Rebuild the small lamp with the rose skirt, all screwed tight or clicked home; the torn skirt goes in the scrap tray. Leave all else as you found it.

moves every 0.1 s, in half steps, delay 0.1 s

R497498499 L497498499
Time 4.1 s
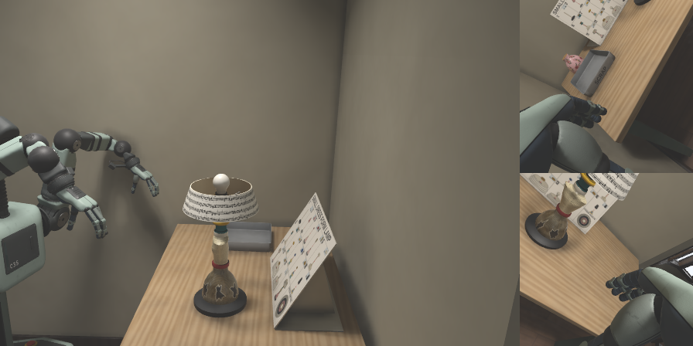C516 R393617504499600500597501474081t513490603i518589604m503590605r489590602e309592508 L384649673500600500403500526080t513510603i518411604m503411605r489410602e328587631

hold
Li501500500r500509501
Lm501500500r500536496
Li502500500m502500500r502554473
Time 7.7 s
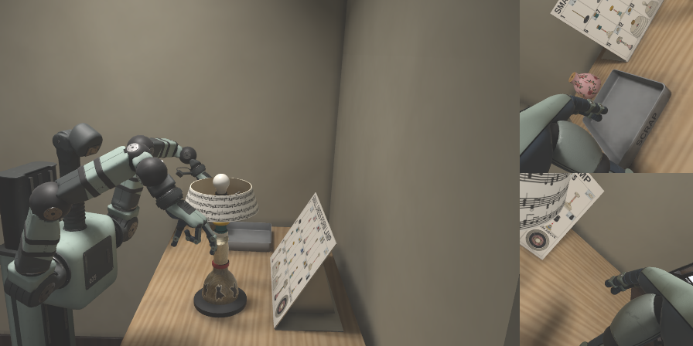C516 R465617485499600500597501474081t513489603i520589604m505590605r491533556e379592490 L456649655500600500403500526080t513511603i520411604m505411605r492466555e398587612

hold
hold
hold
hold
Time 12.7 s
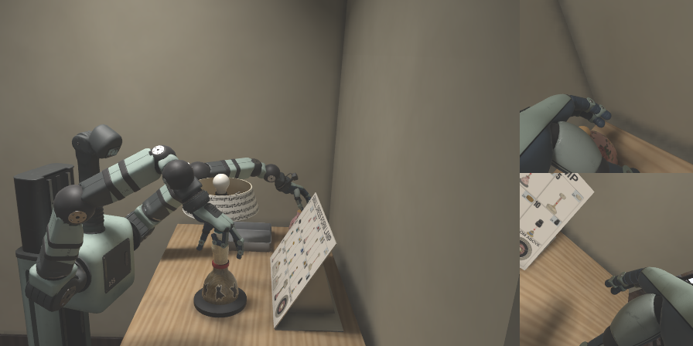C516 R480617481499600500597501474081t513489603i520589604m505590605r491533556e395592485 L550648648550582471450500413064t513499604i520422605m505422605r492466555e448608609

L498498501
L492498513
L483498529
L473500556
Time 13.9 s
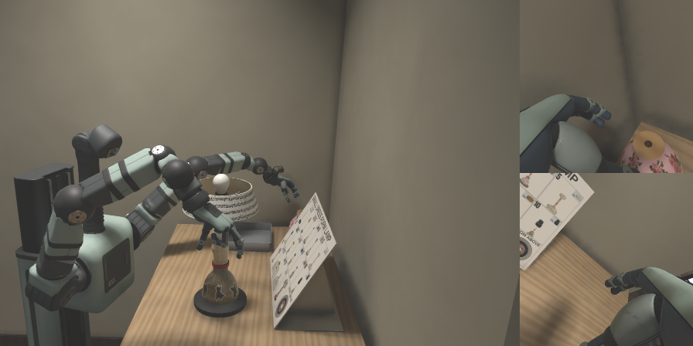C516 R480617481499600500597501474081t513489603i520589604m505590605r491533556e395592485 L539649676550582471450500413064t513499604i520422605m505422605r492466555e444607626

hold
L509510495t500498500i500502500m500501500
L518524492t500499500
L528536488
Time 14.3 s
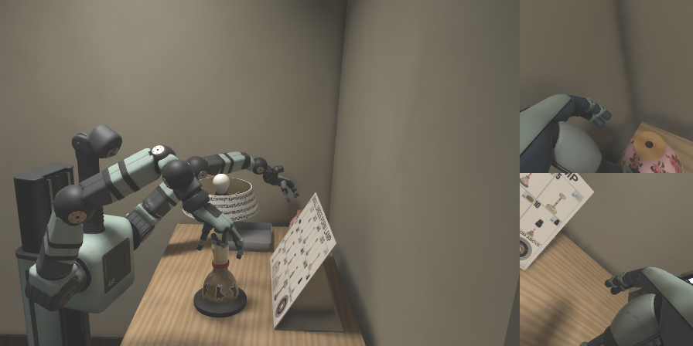C516 R480617481499600500597501474081t513489603i520589604m505590605r491533556e395592485 L540649675550582472450500413063t513499604i520423605m505422605r492466555e445608626

L533542484m500501500
L532542483
L526538484
L519530487
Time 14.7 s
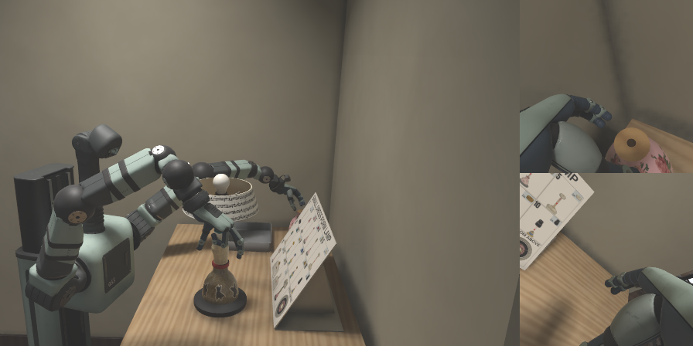C516 R480617481499600500597501474081t513489603i520589604m505590605r491533556e395592485 L546658672550582471450500413061t513498604i520424605m505424605r492466555e450613626

L513524489
L508512493
L501502497
hold
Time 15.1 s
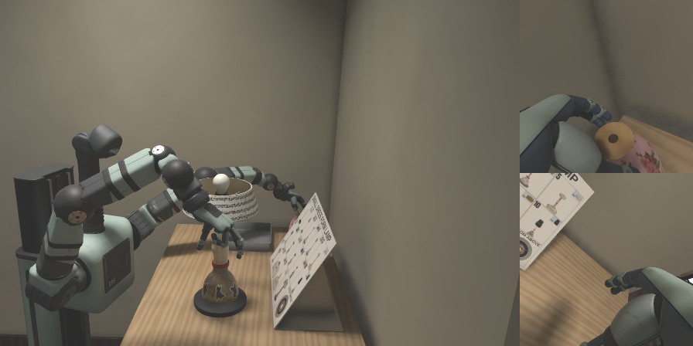C516 R480617481499600500597501474081t513489603i520589604m505590605r491533556e395592485 L550664671550582471450500413061t513498604i520424605m505424605r492466555e453617625

hold
Lt500497500i500503500m500502500
Lt500494500i500506500m500505500
Li500506500
Lt500494500i500506500m500505500
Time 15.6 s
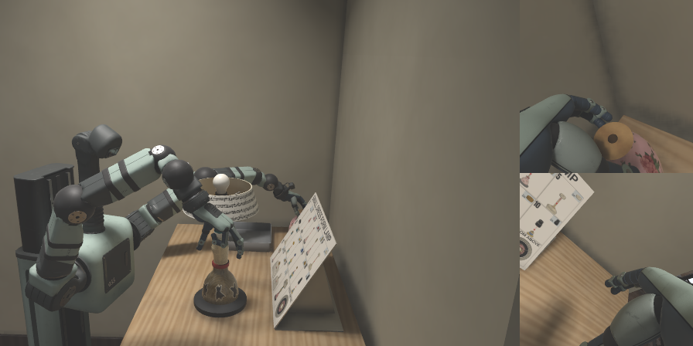C516 R480617481499600500597501474081t513489603i520589604m505590605r491533556e395592485 L550664671550582471450500413057t513496604i520427605m505426605r492466555e453617625

Lt500495500i500506500m500505500
Lt500495500i500505500m500505500
Lt500495500i500505500m500505500
Lt500501500i500505500m500505500
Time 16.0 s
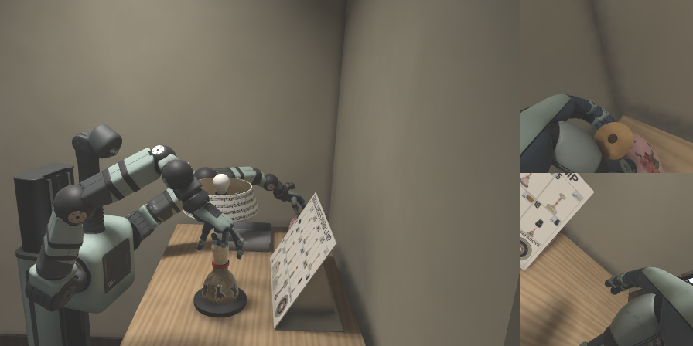C516 R480617481499600500597501474081t513489603i520589604m505590605r491533556e395592485 L550664671550582471450500413044t513490604i520434605m505432605r492466555e453617625

Lm500505500
Li500499500m500505500
Lt500491499i500502500m500502499
Lt501483498i499506499m500506498r500500498
L497494497t501476496i499510498m500509497
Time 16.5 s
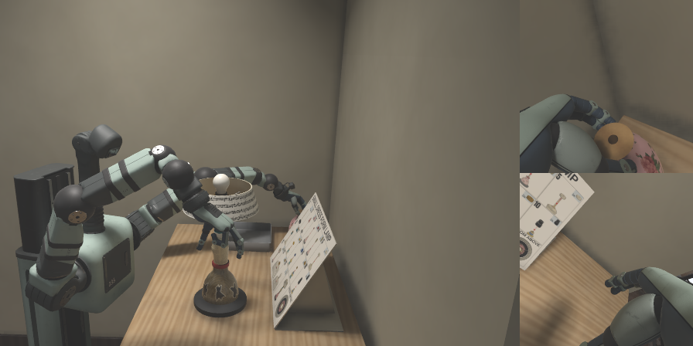C516 R480617481499600500597501474081t513489603i520589604m505590605r491533556e395592485 L550664671550582471450500413040t513489604i520437605m505436605r492466555e453617625

L497480499t501482497i499508498r500500497
L497460497t501481497i499510499m500511497
L487436486500508500500t502480496i499510498m500512497r500500498
L471422470500518500500t502478495i499511498r500500498
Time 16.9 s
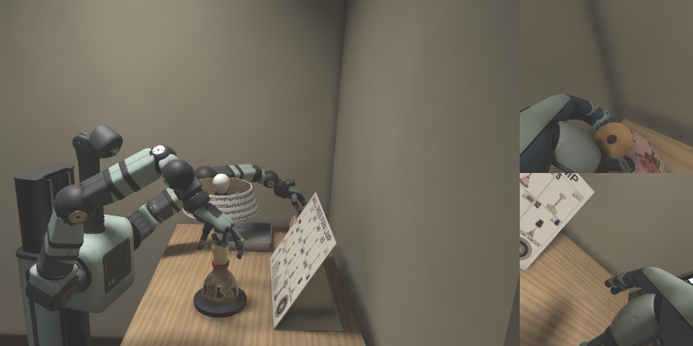C516 R480617482499600500597501474081t513489603i520589604m505590605r491533556e395592485 L550659670549582471450500414037t512487604i520438605m505436605r492466552e452616625

L449440446500534500500r500500498e466454482
L433468424500546500500r500500498e461450473
L426486414500552500500m499512496r500500498
L425492412498554501500
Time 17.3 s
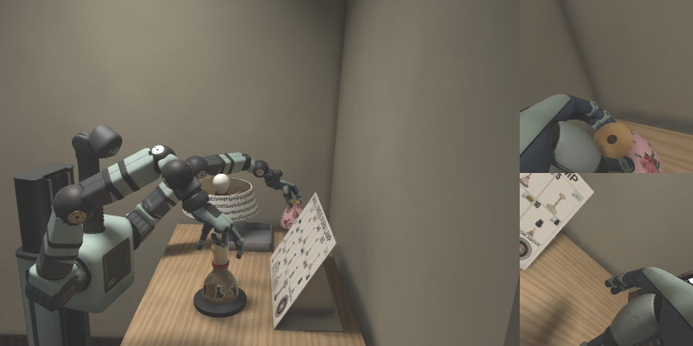C516 R480617481499600500597501474081t513489603i520589604m505590605r491533556e395592485 L539649657540582459428500430037t512487604i520438605m506437605r492466550e444606622

L423494412498554501500r500499498
L423494412498554501500
L424492410500554500500
L424492410500556500500
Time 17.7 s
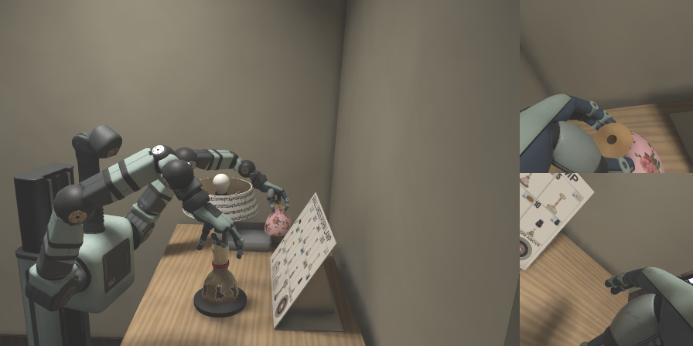C516 R480617482499600500597501474081t513489603i520589604m505590605r491533556e395592485 L522648638522582447407500463037t512487604i519438605m505437605r492465548e435598619

L424492408500556500500r500499499
L424492410498554501500
L426494409499554503500e476486498
L426494409501554502500e472486505
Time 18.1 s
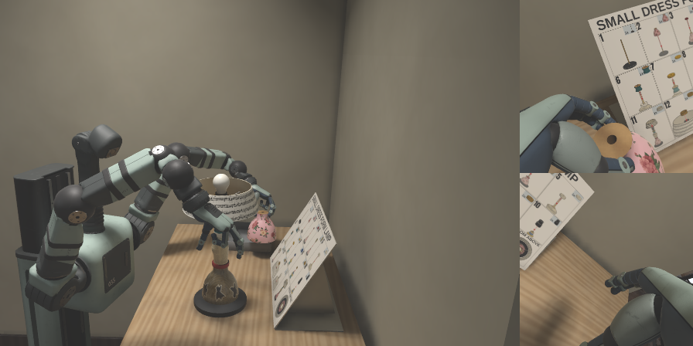C516 R480617481499600500597501474081t513489603i520589604m505590605r491533556e395592485 L506647619499582443400500502037t512487604i519438605m505437605r492464547e429593617

L431494418500550500500e472488505
L438494426500544500500e475490509
L455494444500534500500e481494511
L470496464498522501500e490498508
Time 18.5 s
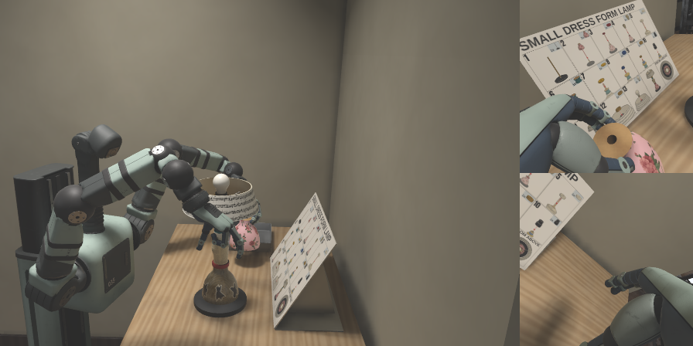C516 R480617481499600500597501474081t513489603i520589604m505590605r491533556e395592485 L491647602480582447407500536037t512487604i519438605m505437605r492464547e422590617

L484498484498510501500
hold
hold
hold
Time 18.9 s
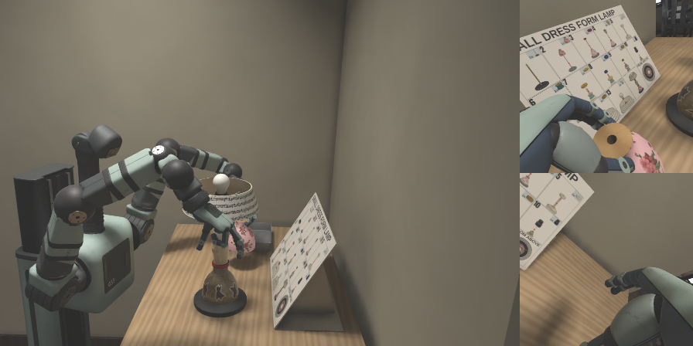C516 R480617481499600500597501474081t513489603i520589604m505590605r491533556e395592485 L489647599476582448409500542037t512487604i519438605m505437605r492464547e421590618

R497498499 L499496498
R497492499e503494501 L497490499e503494501
R497486499e502486499 L497484499e503486501
R496478499e502480499 L498476501e503480501
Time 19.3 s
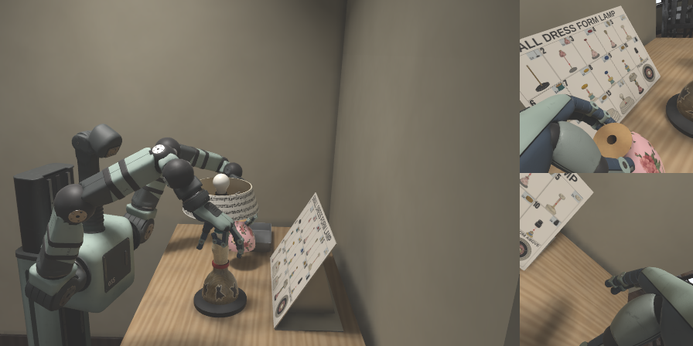C516 R480616481499600500597501474081t513489603i520589604m505590605r491533556e395592485 L489645599476582448409500542037t512487604i519438605m505437605r492464547e421589618

R496472499e504474499 L498470501e504474501
R497466499e504468499 L497464499e504468501
R497460499e503462501 L497460499e503462501
R497454499e504460505 L497452499e501460502
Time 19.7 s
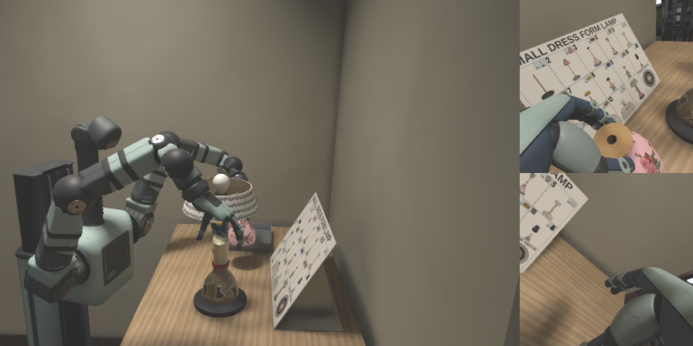C516 R480610481499600500597501474081t513489603i520589604m505590605r491533556e395586485 L489639599476582448409500542037t512487604i519438605m505437605r492464547e421584618

R498448501e506458511 L497446499e499460503
R498448501e508458510 L497446499e501458502
R497452499e506458504 L498452501e503458501
R497460499e504460499 L498458501e504460501
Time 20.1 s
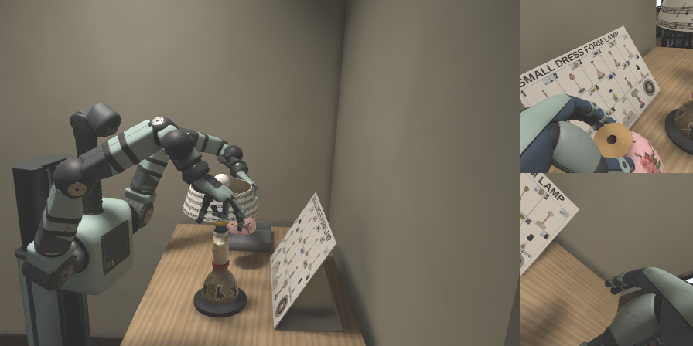C516 R480599482499600500597501474081t513489603i520589604m505590605r491533556e396577487 L489628599476582448409500542037t512487604i519438605m505437605r492464547e420574619

R497460499e501460497 L497458499e503460501
R496456499e503460503 L497454499e501460502
R496456499e503460501 L496454499e503460501
R496456499e503460501 L496454499e503460501
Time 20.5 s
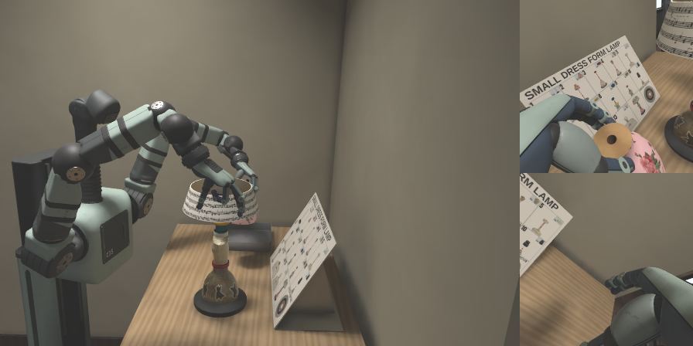C516 R480590481499600500597501474081t513489603i520589604m505590605r491533556e396567487 L489619599476582448409500542037t512487604i519438605m505437605r492464547e420565619

R497460499e504460499 L497458499e504460501
R497458499e504460501 L497456499e504460501
R497460499e504460499 L497458499e504460501
R497458499e502460499 L497458499e504460501
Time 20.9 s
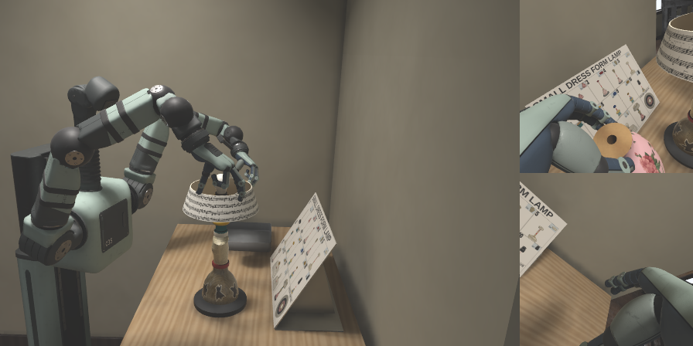C516 R480581481499600500597501474081t513489603i520589604m505590605r491533556e396559487 L489610599476582448409500542037t512487604i519438605m505437605r492464547e420556619

R496456499e503458501 L497454499e503460501
R495456498e503460501 L497454499e503460501
R497458499e504460499 L497456499e503460501
R497458499e504460501 L496456501e503460501
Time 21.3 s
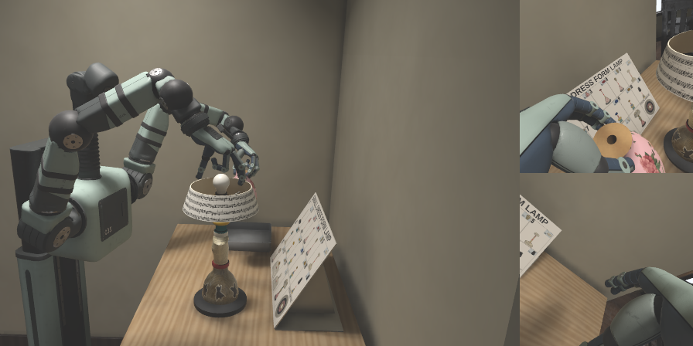C516 R480572481499600500597501474081t513489603i520589604m505590605r491533556e396549487 L489601599476582448409500542037t512487604i519438605m505437605r492464547e420547619

R497458499e503460501 L498456501e503460501
R496458499e502460499 L497456499e504460501
R496460499e504460499 L497458499e504460501
R497458497e505460502 L496454499e503460501
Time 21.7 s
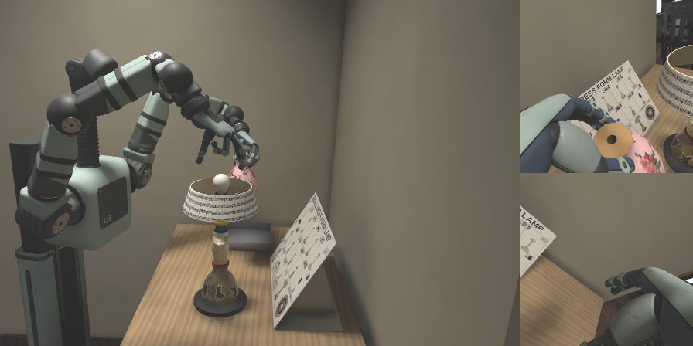C516 R480563482499600500597501474081t513489603i520589604m505590605r491533556e396540487 L489592599476582448409500542037t512487604i519438605m505437605r492464547e420538619

R497458499e503460501 L496456499e503460501
R496456499e503460503 L497454499e503460501
R496458499e504460501 L497456499e504462501
R497460499e504460499 L497458499e504460501
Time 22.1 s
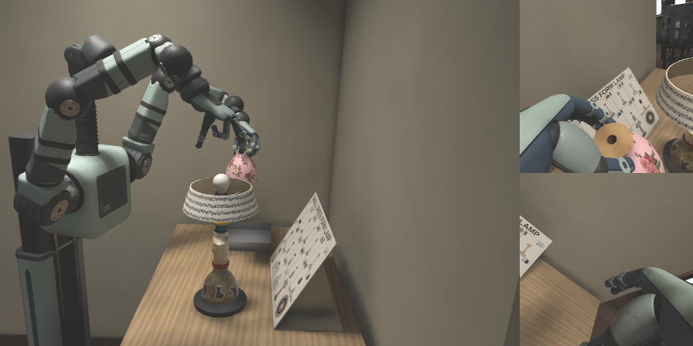C516 R480554481499600500597501474081t513489603i520589604m505590605r491533556e396531487 L489583599476582448409500542037t512487604i519438605m505437605r492464547e420529619

R497458499e504460501 L497456499e503460501
R497458499e504460499 L497456499e503460501
R496458499e504460501 L496454499e503460501
R495458498e503460501 L496456499e504460501
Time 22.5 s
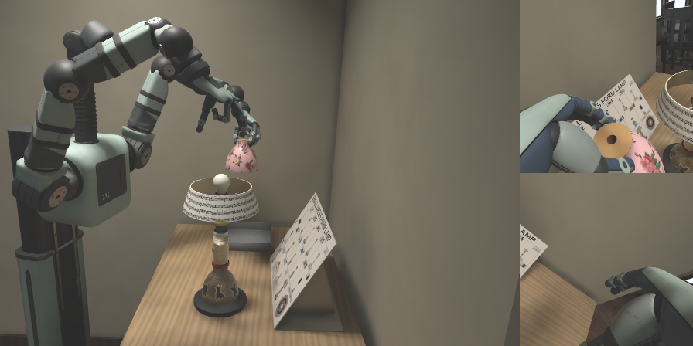C516 R480545481499600500597501474081t513489603i520589604m505590605r491533556e396522487 L489574599476582448409500542037t512487604i519438605m505437605r492464547e420520619

R496456499e503460503 L496456499e504460501
R496458499e504460501 L497456499e504460501
R497458499e504460501 L497454499e503460501
R497458497e504460501 L497456499e503460501
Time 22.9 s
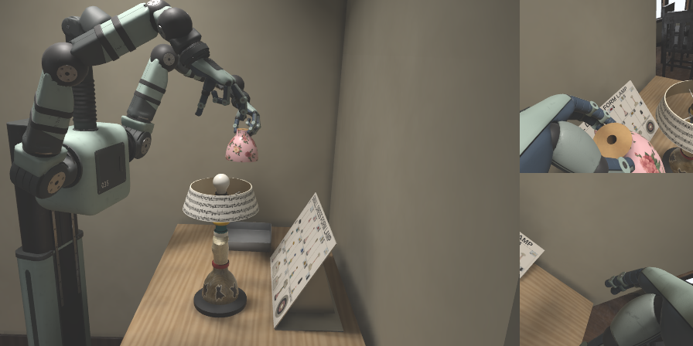C516 R480536482499600500597501474081t513489603i520589604m505590605r491533556e396514487 L489565599476582448409500542037t512487604i519438605m505437605r492464547e420511619

R496458499e503460501 L496458499e503460501
R496460499e502460499 L496458499e504460501
R496462499e502460495 L497460499e506460500
R496468499e500460489 L497466499e508460499
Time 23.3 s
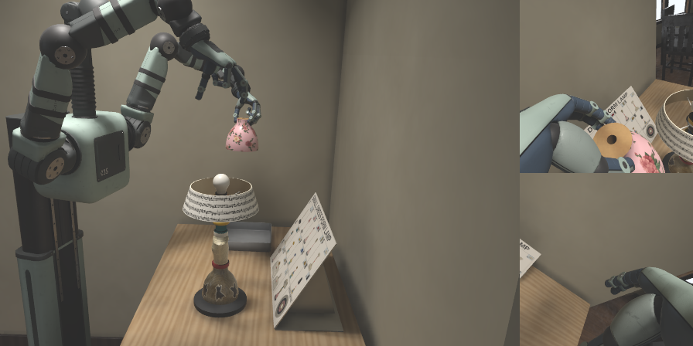C516 R480527481499600500597501474081t513489603i520589604m505590605r491533556e395504487 L489557599476582448409500542037t512487604i519438605m505437605r492464547e420502619

R497476497e501468489 L497472499e508468499
R497484497e503482497 L497480499e506482498
R497490499e505494502 L497488499e503492501
hold
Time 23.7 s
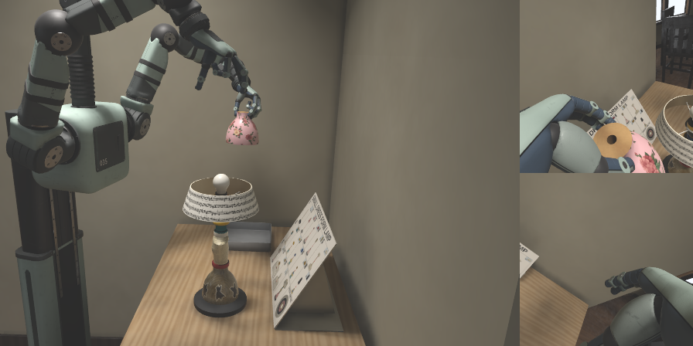C516 R480523481499600500597501474081t513489603i520589604m505590605r491533556e395498485 L489552599476582448409500542037t512487604i519438605m505437605r492464547e421495618

hold
hold
hold
Lt503478495m500511497
B496497501
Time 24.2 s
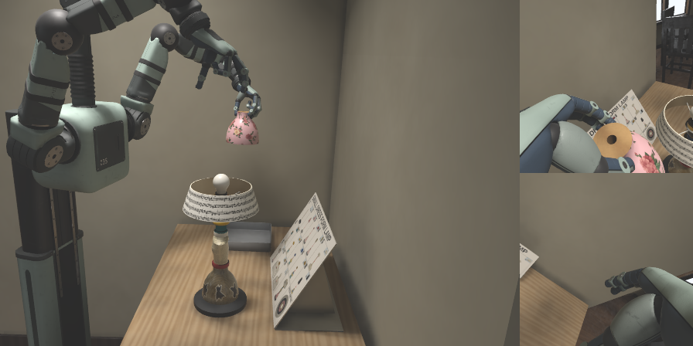C516 R480523482499600500597501474081t513489603i520589604m505590605r491533556e395497485 L489552599476582448409500542037t512487604i519438605m505437605r492464547e421495618

B487490504
R490498497 B476482508
L483490493 B466475510
B457468512
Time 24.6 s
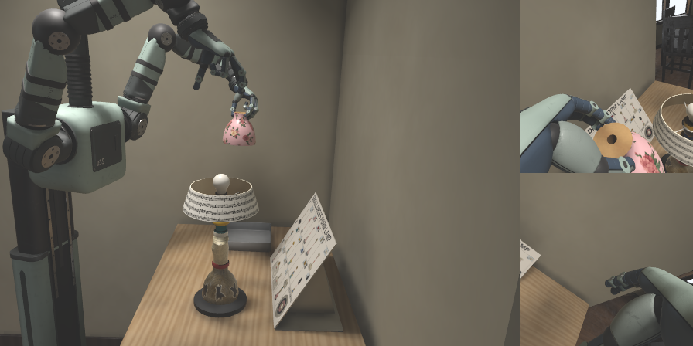C516 R477523481498600499597502475081t513489603i520589604m505590605r491533556e389497483 L485553599476582447409500541037t513487604i519438605m505437605r492464547e414495616

L486492494502500499500 B453464514
L495496497 B450462515
B450462516
B453465515
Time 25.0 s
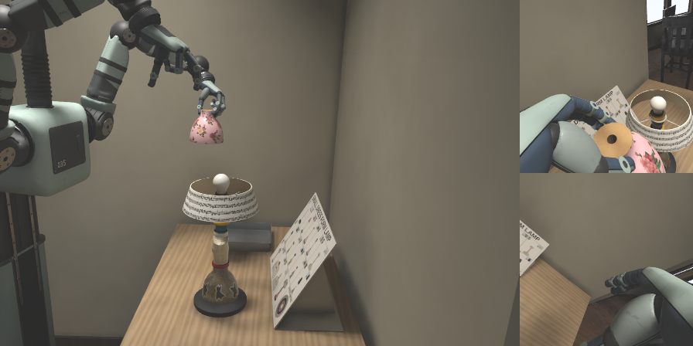C516 R454522475499600500598501479081t513489603i520589604m505590605r491533556e369497474 L457551593479582447407500537037t513487604i519438605m505437605r492464547e388495609

B458469513
B465474510
B474480508
B484488505
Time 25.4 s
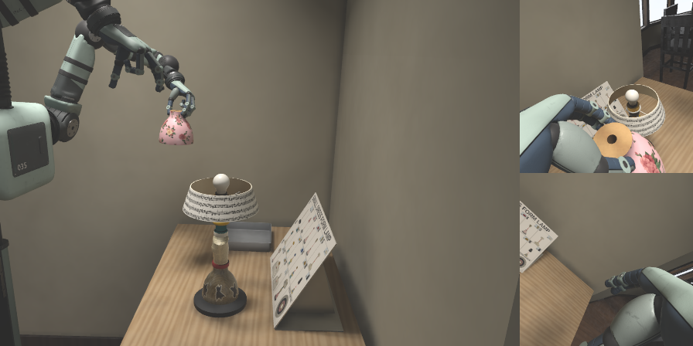C516 R436522470499600500599501483081t513489603i520589604m505590605r491533556e352497466 L434552588481582446406500534037t513487604i519438605m505437605r492464547e366495601

hold
hold
hold
Lt501478495i499511497
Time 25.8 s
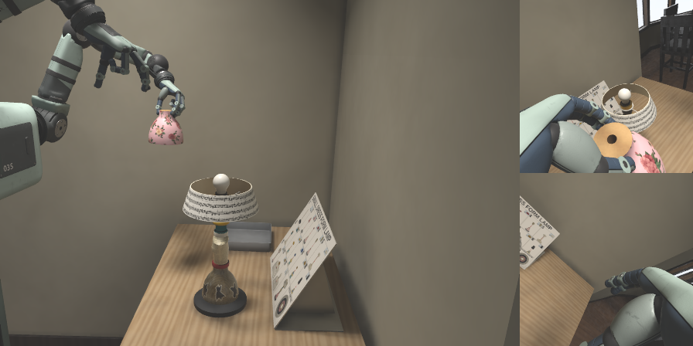C516 R433523468499600500599501484081t513489603i520589604m505590605r491533556e349497464 L430552586481582446406500533037t513487604i519438605m505437605r492464547e361495599

hold
hold
hold
hold
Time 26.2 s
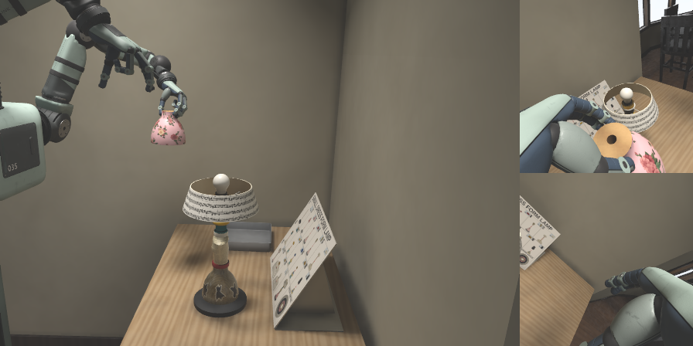C516 R433522469499600500599501484081t513489603i520589604m505590605r491533556e348497464 L430552587481582446406500533037t513487604i519438605m505437605r492464547e360495599

hold
hold
E503504
E517523
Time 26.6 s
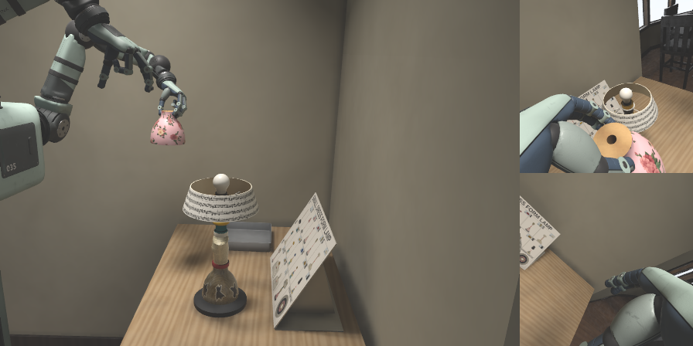C516 R433523469499600500599501484081t513489603i520589604m505590605r491533556e348497464 L430552587481582446406500533037t512487604i519438605m505437605r492464547e360495599

E538552
E556577
E561585
E550570
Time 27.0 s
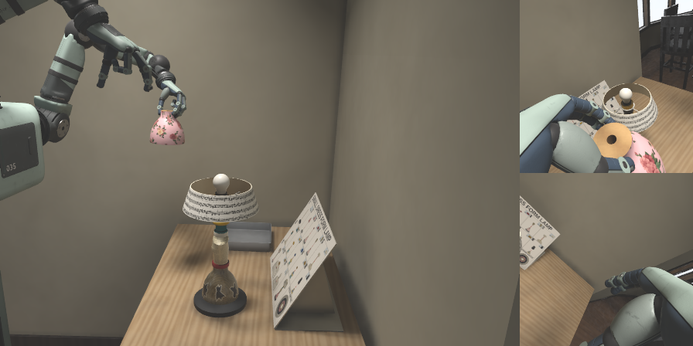C516 R433522469499600500599501484081t513489603i520589604m505590605r491533556e348497464 L430552587481582446406500533037t512487604i519438605m505437605r492464547e360495599

hold
hold
hold
hold
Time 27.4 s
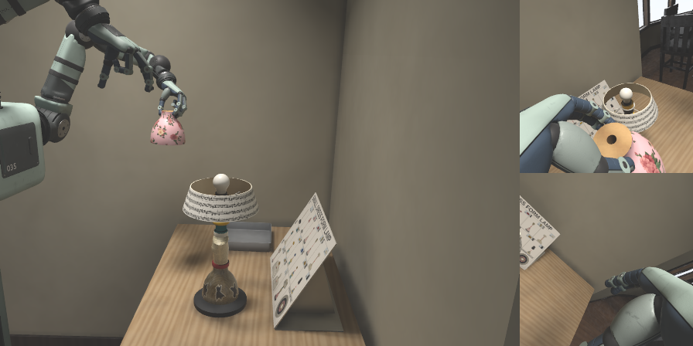C516 R433523469499600500599501484081t513489603i520589604m505590605r491533556e348497464 L430552587481582446406500533037t512487604i519438605m505437605r492464547e360495599

hold
hold
hold
L499498480
L501496458
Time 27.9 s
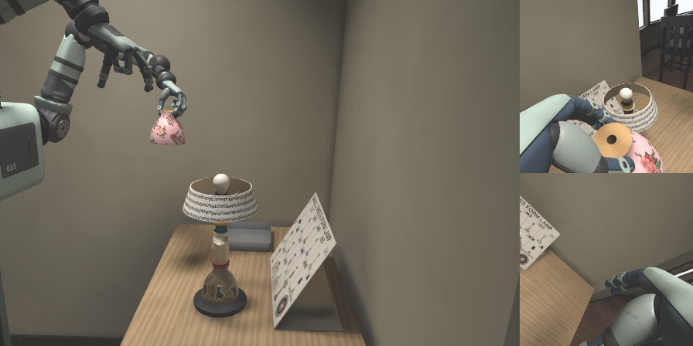C516 R433522469499600500599501484081t513489603i520589604m505590605r491533556e348497464 L430552587481582446406500533037t512487604i519438605m505437605r492464547e360495599

L503496428502500498500
L506496404
L509496386502500498500
L510496380502500498500
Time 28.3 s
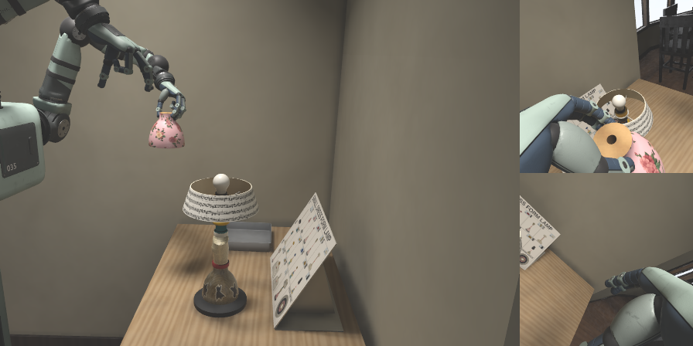C516 R433522469499600500599501484081t513489603i520589604m505590605r491533556e348497464 L432552573482583447406500533037t512487604i519438605m505437605r492464547e360493589

L510496378502500498500
L510496380502500498500
L510496382502500498500e501514424
L512496381502500498500e501516430
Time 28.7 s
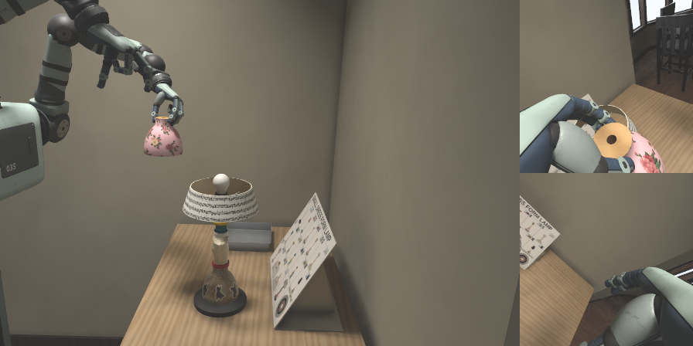C516 R433523469499600500599501484081t513489603i520589604m505590605r491533556e348497464 L434552547482584448406500533037t512487604i519438605m505437605r492464547e358494573

L512498379502500498500e499512458
L512504383502500498500e503506488
L509518388e514506499
L509540398500500498500e528510498
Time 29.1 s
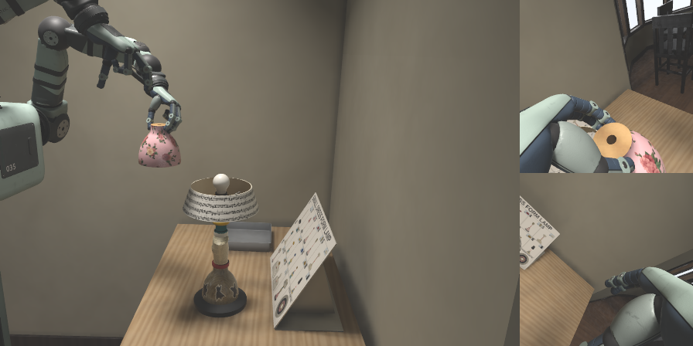C516 R433523468499600500599501484081t513489603i520589604m505590605r491533556e348497464 L437553521482585450406500534037t512487604i519438605m505437605r492464547e358496563

L507572424e544516503
L505596452500500498500e555520512
L501614480e563526516
L500618498e565534512
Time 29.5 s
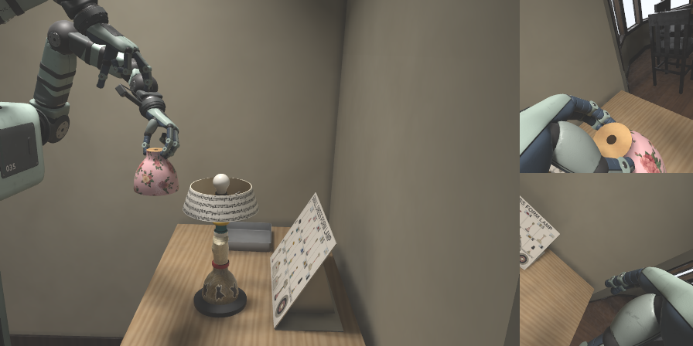C516 R433523469499600500599501484081t513489603i520589604m505590605r491533556e348497464 L439567503483585451406501534037t512487604i519438605m505437605r492464547e366499564

L498618506e562542496
L496618506e559548482
L496616502
L498616500e567566488
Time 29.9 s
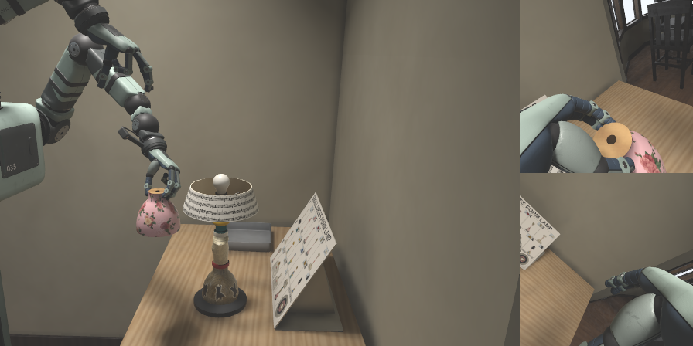C516 R433522469499600500599501484081t513489603i520589604m505590605r491533556e348497464 L439593503483585450406501534037t512487604i519438605m505437605r492464547e379507564

L498618502e570574499
L498618504e565582494
L498616504e555588488
L498614502
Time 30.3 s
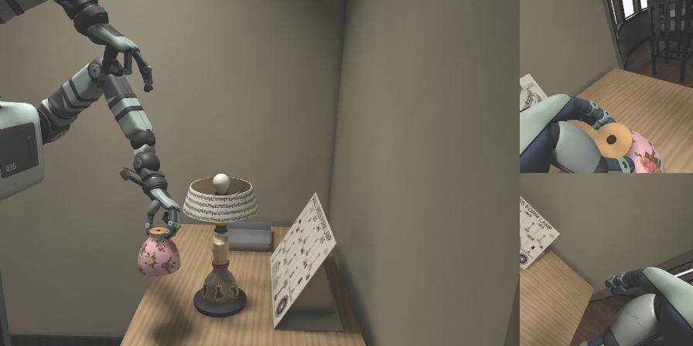C516 R433523469499600500599501484081t513489603i520589604m505590605r491533556e348497464 L439619502483585451406501534037t512487604i519438605m505437605r492464547e392523561

L496614502
L496610502
L496598502e528596500
L498586502e523588512
